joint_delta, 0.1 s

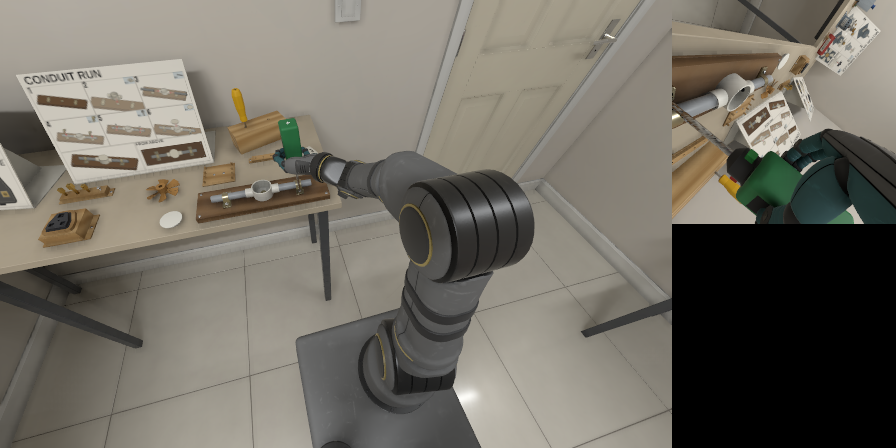R joints 10 5 10 126 -57 -46 -45, 556 99 167, 98 -1 -18, 1 100 -1, 36, tips 11 15 104, 19 63 105, 5 64 105. Torso joints 463. Base. Head -16 53. Camera 10 139 577, 58 -16 -80, -27 -96 0

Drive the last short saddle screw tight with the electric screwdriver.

R500503500501500501499485t507525493i500487497m500489497 B500500500 E499500
